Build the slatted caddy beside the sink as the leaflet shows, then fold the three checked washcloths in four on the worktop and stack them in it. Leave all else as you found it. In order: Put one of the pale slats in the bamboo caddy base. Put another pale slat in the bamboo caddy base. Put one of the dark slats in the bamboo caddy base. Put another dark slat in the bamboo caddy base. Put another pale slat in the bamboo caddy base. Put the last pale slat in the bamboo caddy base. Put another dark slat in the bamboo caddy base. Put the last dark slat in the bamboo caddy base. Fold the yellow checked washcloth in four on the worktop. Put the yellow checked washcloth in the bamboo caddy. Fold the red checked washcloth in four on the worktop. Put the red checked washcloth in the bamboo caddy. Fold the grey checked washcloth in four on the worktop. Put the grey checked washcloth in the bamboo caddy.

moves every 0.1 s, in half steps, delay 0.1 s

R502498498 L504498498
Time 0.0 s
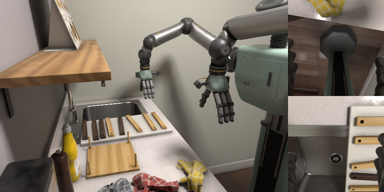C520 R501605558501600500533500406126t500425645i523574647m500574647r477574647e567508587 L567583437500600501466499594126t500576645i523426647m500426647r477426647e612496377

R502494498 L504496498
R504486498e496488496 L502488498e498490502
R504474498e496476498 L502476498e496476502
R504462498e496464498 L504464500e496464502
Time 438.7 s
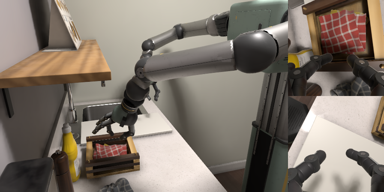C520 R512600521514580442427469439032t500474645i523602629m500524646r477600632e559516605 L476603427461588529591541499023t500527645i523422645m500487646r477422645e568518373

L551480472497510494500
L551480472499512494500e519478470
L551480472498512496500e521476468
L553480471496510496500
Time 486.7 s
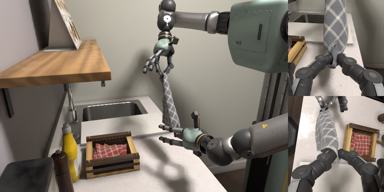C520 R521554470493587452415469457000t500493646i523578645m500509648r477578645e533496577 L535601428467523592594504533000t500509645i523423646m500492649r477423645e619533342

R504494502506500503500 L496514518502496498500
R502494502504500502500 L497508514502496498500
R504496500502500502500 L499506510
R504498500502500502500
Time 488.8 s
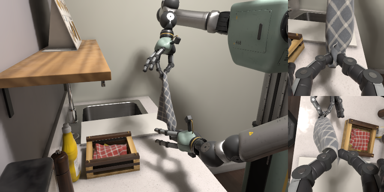C520 R521553470490590457416469456000t500493646i523578645m500509648r477578645e532492573 L531608437464521591593500536000t500509645i523423646m500492649r477423645e614540346

L496514524
L498510518
L499506512
hold
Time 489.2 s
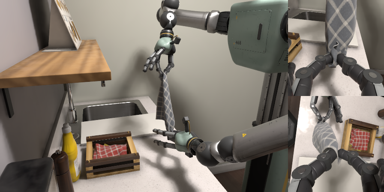C520 R521553470490590457416469456000t500493646i523578645m500509648r477578645e532492573 L530611441464521591593500536000t500509645i523423646m500492649r477423645e611543349

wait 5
Lt500487494i500497498m500522488r500497499
Lt500499497i500488493m500507494r500488493
L502498500t500512499i500486492m500490497r500484491
Lt500517500i500482489m500484498r500480486
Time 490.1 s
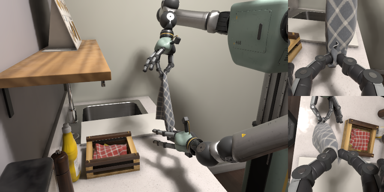C520 R521553470490590457416469456000t500493646i523578645m500509648r477578645e532492573 L530611442464521591593500536000t500509645i523419644m500492648r477419644e611543349

Lt500518501i500484489m500482500
Lt500510500m500490500r500491492
Lt500504500m500496500
Li500498498
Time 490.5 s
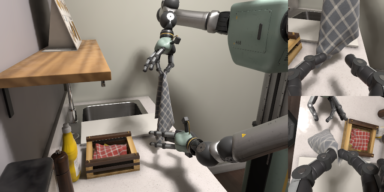C520 R521553470490590457416469456000t500493646i523578645m500509648r477578645e532492573 L530611442464521591593500537032t500526645i523399630m500476646r477399630e611543349

L502498500r500499500
L502498498r500500501
L504496496i500498498r500500501
L505494494
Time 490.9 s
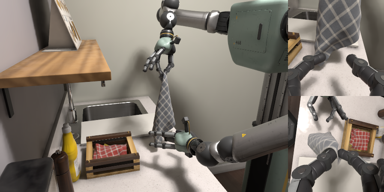C520 R521553470490589457416469456000t500493646i523578645m500509648r477578645e532492573 L530611441464521591593500537032t500526645i523399631m500476646r477397629e611543349

L507492491
L509492487r500499499
L509490487
L509488487
